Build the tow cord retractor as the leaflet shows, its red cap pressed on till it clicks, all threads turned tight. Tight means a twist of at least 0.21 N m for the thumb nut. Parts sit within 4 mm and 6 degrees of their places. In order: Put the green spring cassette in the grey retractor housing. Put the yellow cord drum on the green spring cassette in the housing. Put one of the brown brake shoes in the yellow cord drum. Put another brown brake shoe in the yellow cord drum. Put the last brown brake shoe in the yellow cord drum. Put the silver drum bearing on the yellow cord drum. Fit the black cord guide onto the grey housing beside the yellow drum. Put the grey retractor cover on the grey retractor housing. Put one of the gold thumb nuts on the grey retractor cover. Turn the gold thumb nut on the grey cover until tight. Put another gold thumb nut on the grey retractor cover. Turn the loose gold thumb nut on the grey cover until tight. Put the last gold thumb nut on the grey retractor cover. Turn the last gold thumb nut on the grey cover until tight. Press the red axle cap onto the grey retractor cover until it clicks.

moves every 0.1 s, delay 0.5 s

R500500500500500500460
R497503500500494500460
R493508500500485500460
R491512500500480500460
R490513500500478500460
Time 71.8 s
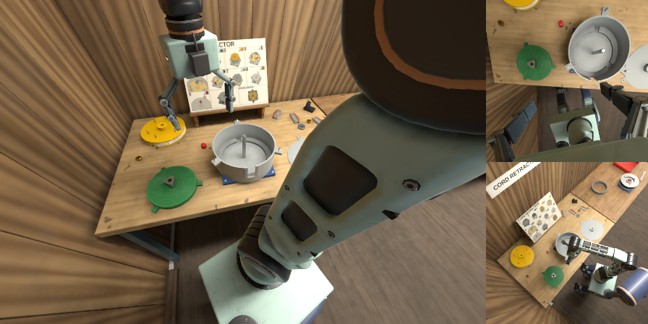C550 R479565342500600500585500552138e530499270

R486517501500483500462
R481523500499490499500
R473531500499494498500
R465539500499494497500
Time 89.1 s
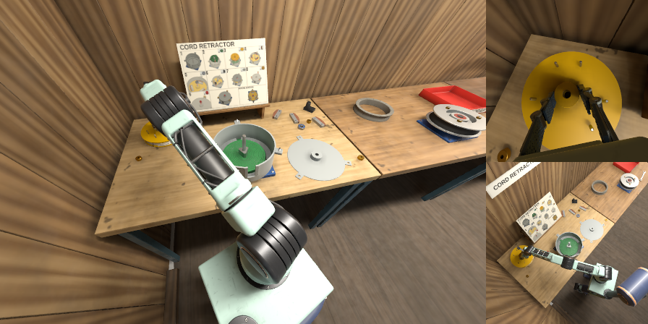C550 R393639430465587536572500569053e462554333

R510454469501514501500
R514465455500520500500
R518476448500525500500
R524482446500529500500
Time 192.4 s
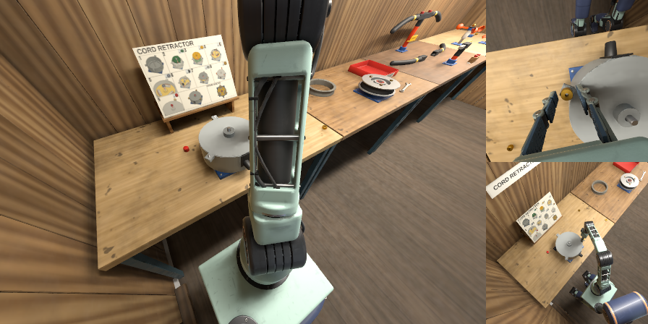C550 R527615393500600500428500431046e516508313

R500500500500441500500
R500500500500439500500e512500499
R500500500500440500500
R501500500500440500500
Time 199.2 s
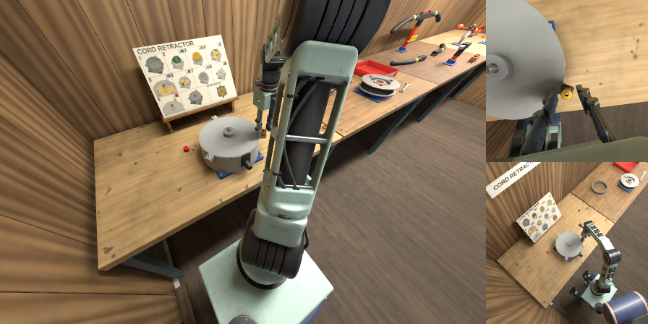C550 R527615393500600500571500571046e529508312

R500500500500465500500
hold
hold
hold
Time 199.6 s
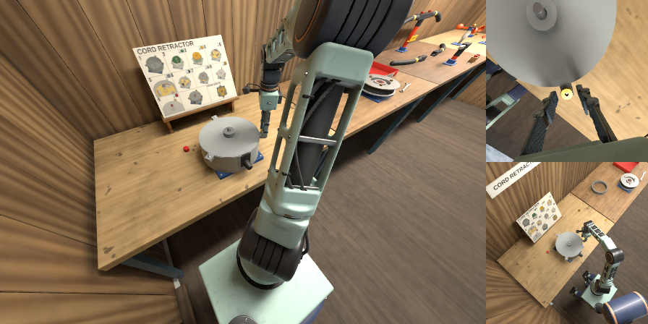C550 R527614393500600500488500599046e534509312

hold
R500500500500504500500
R500500500500525500500
R500500500500547500500
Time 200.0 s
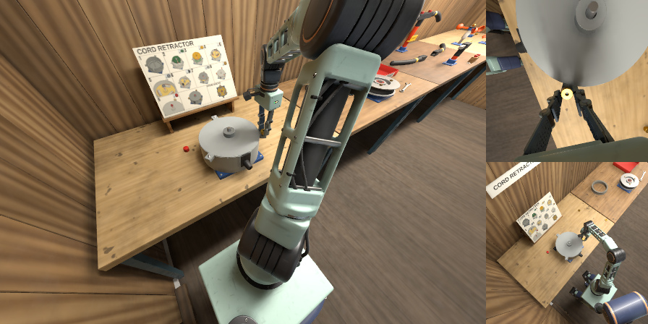C550 R527614393500600500448500586026e537509312

R500500500500558500500
R500500500500560500504
R500500500500559500500e493499500
R500500500500559500500
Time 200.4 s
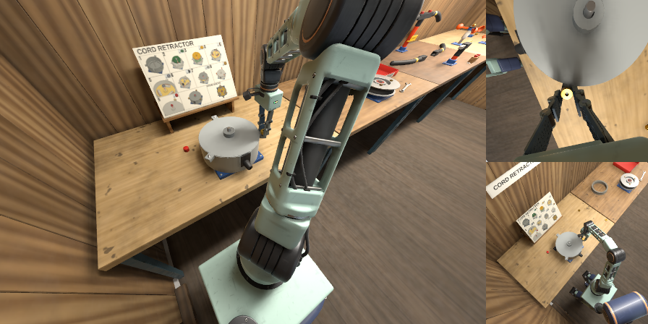C550 R527614393500600500454500589025e537509312

R500500501501561500500
R500500501501561500500
R500500501500560500500
R500500501500560500500
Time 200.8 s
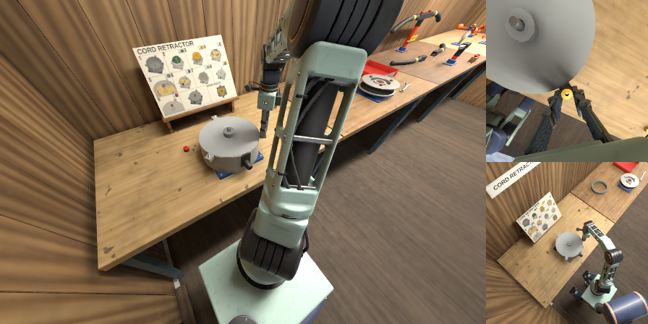C550 R527615392500600500537500593025e532508312

R500500501501559500500
R500500501501560499500
R500500501500561499500
R501500501500560500500
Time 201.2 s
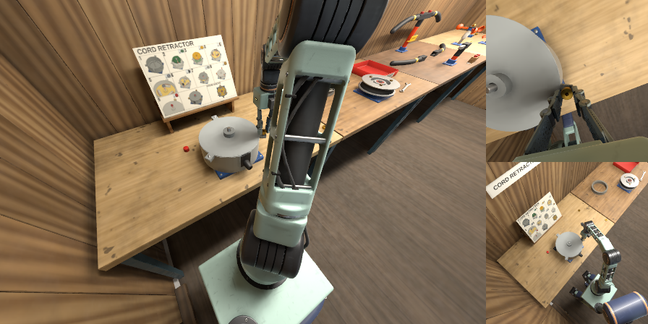C550 R527615392500600500596500528025e528508312

R501500501501559500500
R501500501501559500500
R501500500500561500500e494500500
R501500500500560499500
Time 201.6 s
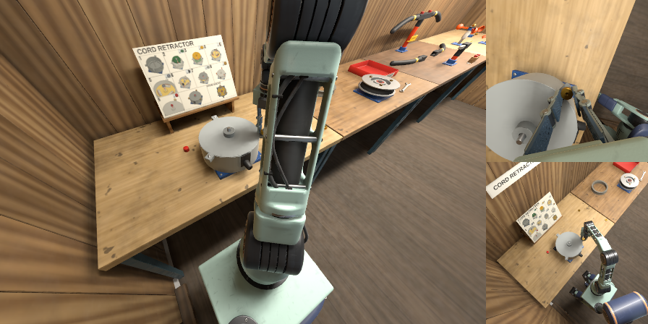C550 R527615392500600500582500442025e524508312

R501500500500560499500
R501500500500560500500
R501500500500560500500
R500500499500555499500
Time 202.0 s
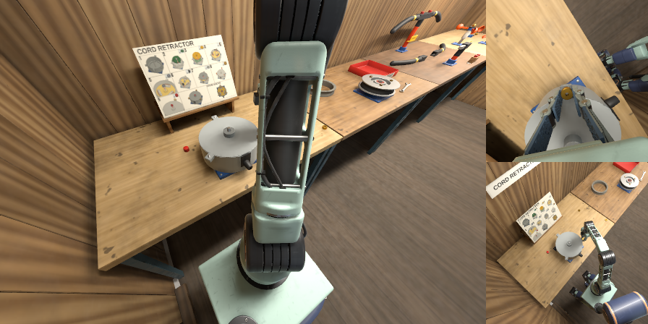C550 R527615393500600500506500400025e520508313

R500500499500535499500
hold
hold
R500500499500500500500
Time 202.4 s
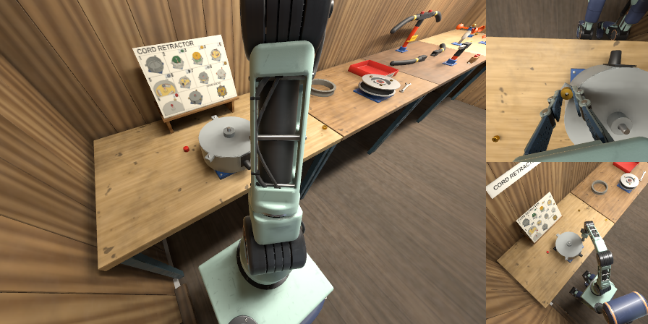C550 R527615393499600500425500434025e517508313

hold
hold
R500500499500474500521
R500500499500449500500
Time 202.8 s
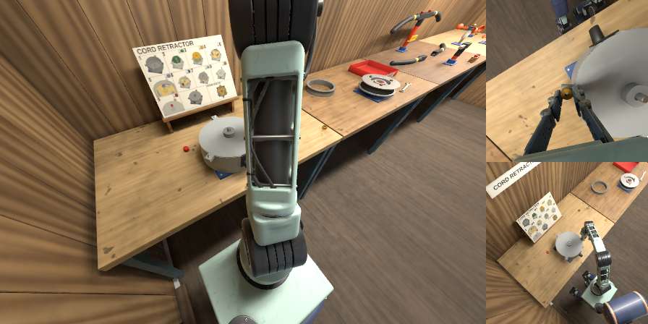C550 R527615393500600500404500470025e514508313

R500500500500440499500
R500500501500441499500e512499499
R500499500500440500500
R501499500500440500500
R500500500500440500500
R499500500499440500500
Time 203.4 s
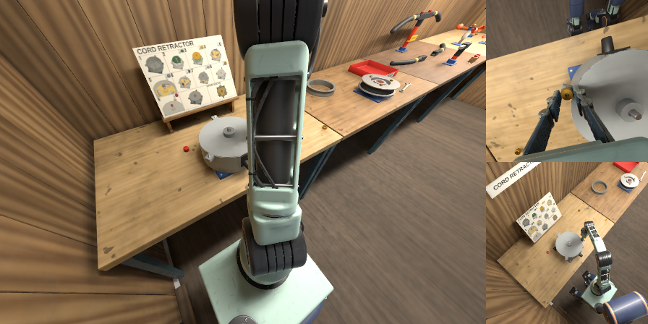C550 R527615392500600500422500438035e515508313

R500500500499439500500
R500500500500439500500
R500500500500440500500
R500500500500440500500
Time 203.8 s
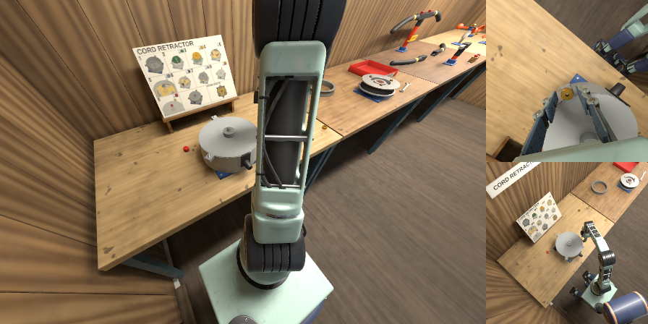C550 R527615393500600500499500400046e520508312

R500500501499440500500
R501500500499441500500e512501501
R500500500500440500500
R500500500500440500500
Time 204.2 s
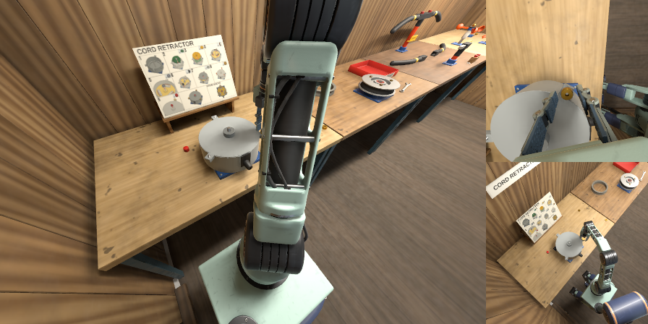C550 R527615392500600500578500437046e523508312

R500500500500440500500
R500500500499440500500
R501500500499441500500
R500500500500440500500e513503500
